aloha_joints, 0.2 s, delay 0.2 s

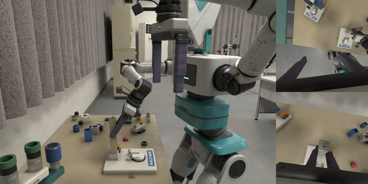R joints 92 5 -99 97 -119 92 111, 502 10 891, 51 -16 -85, -29 -96 0, 28. L joints -17 136 38 89 134 -101 27, 400 331 1180, 0 0 -100, 0 -100 0, 128. Torso joints 325. Base. Camera 641 820 1284, -30 -93 -24, -95 30 0
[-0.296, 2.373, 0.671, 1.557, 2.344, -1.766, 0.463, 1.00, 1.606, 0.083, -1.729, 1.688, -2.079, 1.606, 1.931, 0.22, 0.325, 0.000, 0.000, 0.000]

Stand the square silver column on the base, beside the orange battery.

[-0.295, 2.372, 0.671, 1.558, 2.343, -1.766, 0.464, 1.00, 1.582, 0.076, -1.750, 1.682, -2.105, 1.591, 1.945, 0.00, 0.325, 0.000, 0.000, 0.000]
